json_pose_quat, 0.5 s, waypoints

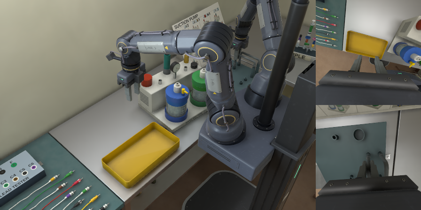R 390 -449 84, 0 0 -100, 0 -100 0, 11. L 350 376 324, -1 0 -100, 17 -99 0, 39. Base. Camera -383 999 1121, 52 -54 -66, -72 -70 0
{"right": {"position": [0.390, -0.449, 0.084], "rotation": [0.001, -1.000, -0.001, 0.001], "gripper": 0.011}, "left": {"position": [0.350, 0.376, 0.324], "rotation": [0.000, 0.996, 0.086, -0.003], "gripper": 0.039}, "base": [0.000, 0.000, 0.000]}

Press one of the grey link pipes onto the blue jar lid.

{"right": {"position": [0.396, -0.411, 0.177], "rotation": [0.002, -1.000, 0.007, -0.001], "gripper": 0.000}}
